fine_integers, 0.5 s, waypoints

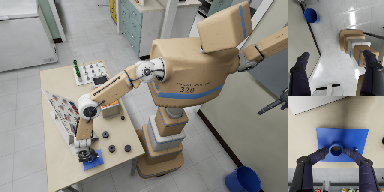R 170 -623 32, 0 0 -100, -13 99 0, 29, tips 0 -23 145, 0 23 146. L 287 330 517, 0 0 -100, 0 -100 0, 126, tips 0 75 146, 0 -74 147. Base. Camera 522 -461 1093, -59 23 -78, 25 96 10
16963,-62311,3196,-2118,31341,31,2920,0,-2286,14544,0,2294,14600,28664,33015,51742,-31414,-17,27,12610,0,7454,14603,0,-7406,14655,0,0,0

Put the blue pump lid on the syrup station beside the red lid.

16989,-62408,10925,-2117,31341,27,1482,0,-1372,14254,0,1019,14213,28648,33034,51746,-31422,-16,8,12610,0,7454,14603,0,-7406,14655,0,1,-1
